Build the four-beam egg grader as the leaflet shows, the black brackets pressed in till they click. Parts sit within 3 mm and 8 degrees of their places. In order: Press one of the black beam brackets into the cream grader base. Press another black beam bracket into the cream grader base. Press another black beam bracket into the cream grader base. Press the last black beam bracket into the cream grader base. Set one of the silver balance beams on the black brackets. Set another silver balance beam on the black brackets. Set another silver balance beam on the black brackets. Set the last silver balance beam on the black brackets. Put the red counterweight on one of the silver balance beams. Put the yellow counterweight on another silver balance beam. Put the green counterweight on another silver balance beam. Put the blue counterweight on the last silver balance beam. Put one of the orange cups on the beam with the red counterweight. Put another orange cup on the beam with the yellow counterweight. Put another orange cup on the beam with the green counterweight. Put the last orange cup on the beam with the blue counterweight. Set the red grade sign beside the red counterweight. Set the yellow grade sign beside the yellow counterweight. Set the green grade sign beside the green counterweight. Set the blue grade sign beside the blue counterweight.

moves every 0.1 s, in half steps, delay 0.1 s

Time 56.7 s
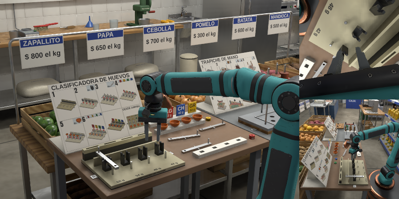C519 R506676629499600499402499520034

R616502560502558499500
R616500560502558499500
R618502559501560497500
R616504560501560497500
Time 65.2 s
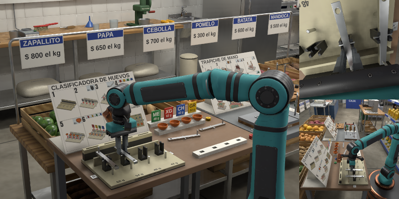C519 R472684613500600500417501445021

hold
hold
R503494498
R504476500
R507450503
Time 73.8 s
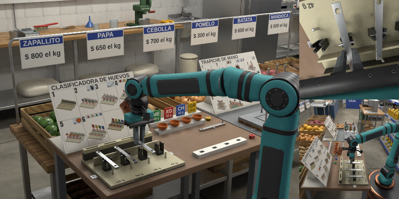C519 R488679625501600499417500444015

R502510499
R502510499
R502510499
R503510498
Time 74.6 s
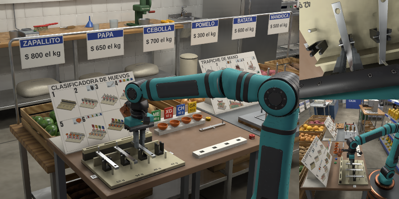C519 R488683625501600499417500444015

hold
hold
R502498499500500500519
hold
hold
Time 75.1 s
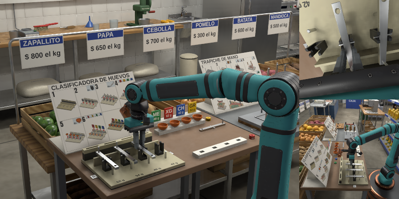C519 R488683625501600498417500444033

hold
R503486501
R503462501
R518442515500504500500
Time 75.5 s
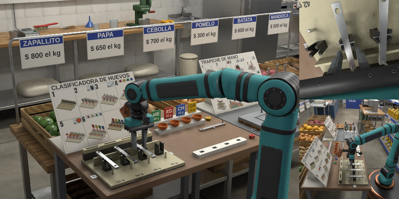C519 R488681625501600498417500444034

R543438537500508500500
R569452563500518500500
R587474581500532500500
R592492589500546500500
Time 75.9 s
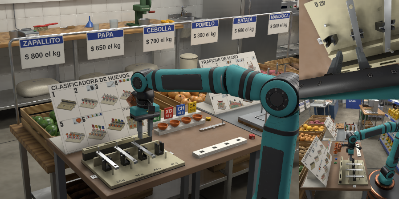C519 R498673634500600498412499453034

R595506590500556500500
R595512590502558499500
R595516590502560499500
R595516590503560498500
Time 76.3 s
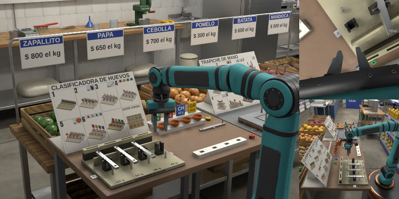C519 R514675650499600498401499485034

R595516590503560498500
R595516590503560498500
R595518590502560499500
R595518590502560499500
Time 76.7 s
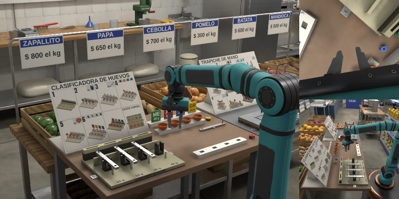C519 R530678666499600499402499521034

R595518590502560499500
R595516590501560497500
R595516590501562497500
R593518591501560497500
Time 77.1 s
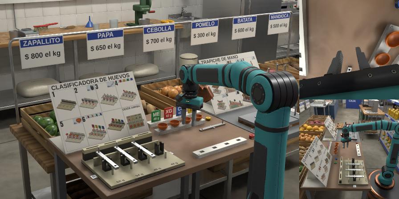C519 R546681681499600499416500555034

R594518588502560496500
R592518589502554496500
R590520586501544497500
R578518574502530499500
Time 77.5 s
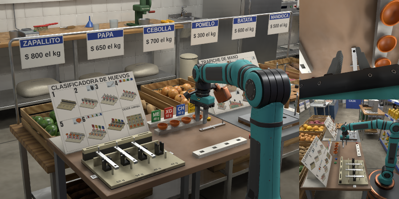C519 R562684697500600500439500579034

R560518557502516499500
R538512535
hold
hold
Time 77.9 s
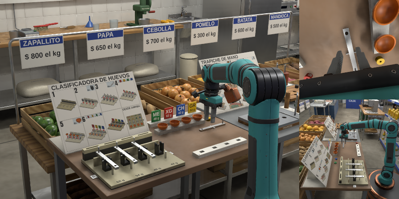C519 R570687705500600500445500583034

hold
R501498497
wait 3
R498498497
hold
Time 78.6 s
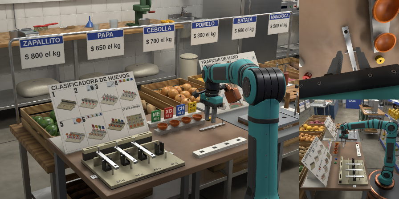C519 R570687705500600500445500583034

hold
R499496498
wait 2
R495520496
R491540496500502500500
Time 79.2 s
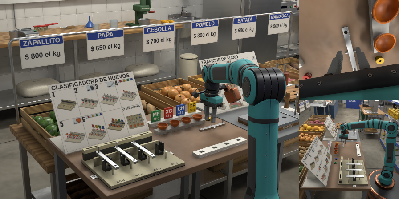C519 R570687705500600500445500583034

R491552496
R495546499
R499528498
R501512497
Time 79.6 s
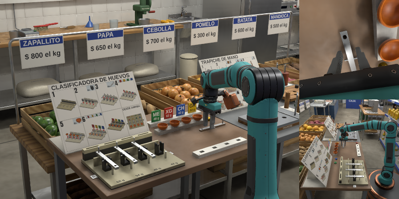C519 R569696705500600500445500584034

hold
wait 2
R499498498500500500466
hold
hold
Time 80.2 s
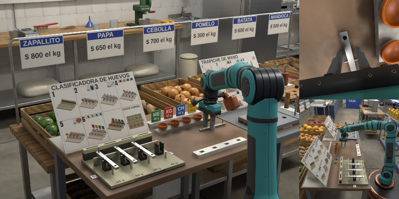C519 R569696705500600500445500584034

hold
hold
hold
R498494497
R491482485500498500500
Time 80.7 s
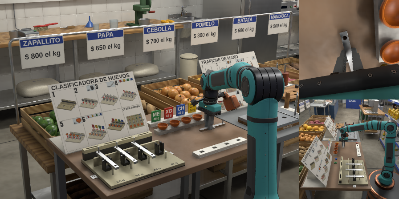C519 R569696705500600500445500584015

R479468469500494500500
R458460439500480500500
R440460417500466500500
R430466400500450500500
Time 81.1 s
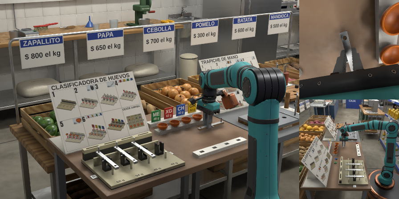C519 R564692699500600500440500580015

R425470396500438500500
R424474394500432500500
R424476394499430503500
R426476393499430503500
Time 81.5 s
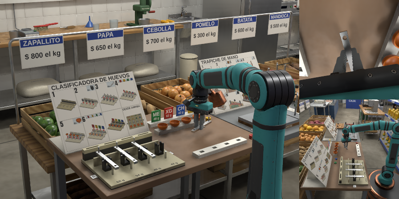C519 R551687681501600500415500553015

R426478393498430501500
R424478391500430500500
R423478392500430500500
R426478393499430503500
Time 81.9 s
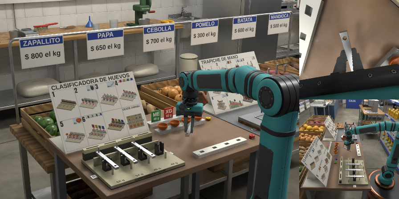C519 R538684662501600500401501513015

R424478394499430503500
R426478393498430501500
R424478394498430501500
R425480396498438501500
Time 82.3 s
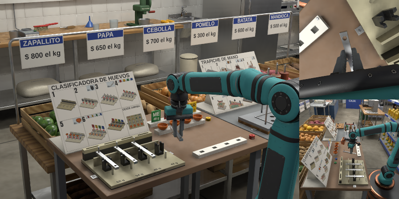C519 R525680644501600501404501471015

R431482402499452503500
R444488419499470503500
R459492441
R477498467498494501500
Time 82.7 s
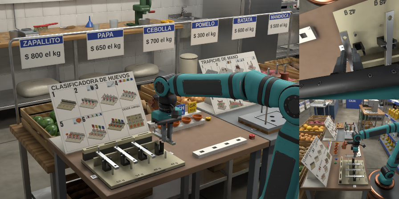C519 R514678628500600501416501445015

hold
hold
hold
hold
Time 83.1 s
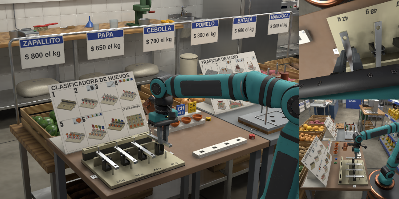C519 R512678625500600500417500444015

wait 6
R502498499
hold
hold
R502500499
R502504499501502502500
R503508498
R503510498
R502510499
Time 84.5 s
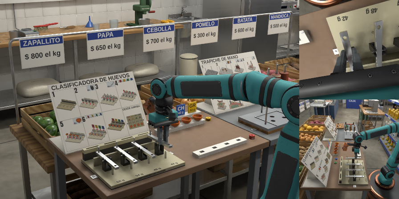C519 R512679625499600500416500445015

R502510499
R502510499
R502510499
R502510499
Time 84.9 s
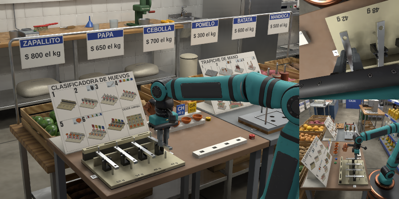C519 R512681625499600500416500445015

R502510499
R502508499
hold
R501504497
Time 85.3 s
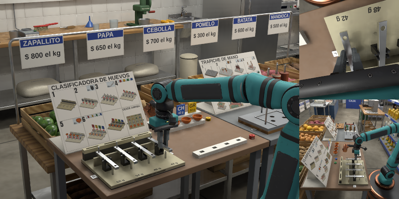C519 R512683625499600501417500445015

hold
hold
hold
R502490499
R502480499
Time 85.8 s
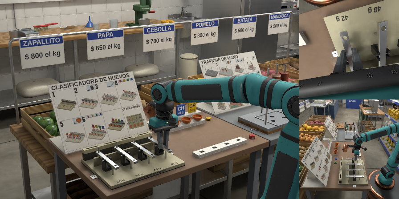C519 R512683625499600501416500445015

R503472498
R503472498
R503480498
hold
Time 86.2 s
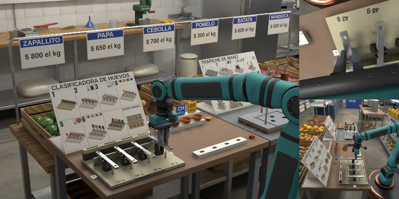C519 R512679625499600500417499445015

hold
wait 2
R499500498
R499504498
R499510498
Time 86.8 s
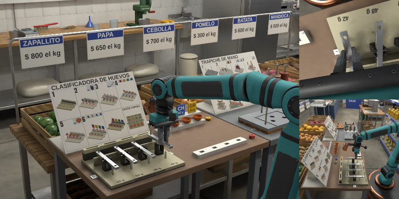C519 R512679625499600500416500445015

R501512497
R502512499
R502510499
R502510499
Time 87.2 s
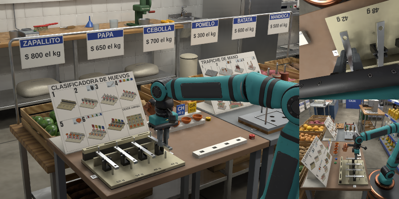C519 R512681625499600500416500445015

R502510499
hold
R502502499
hold
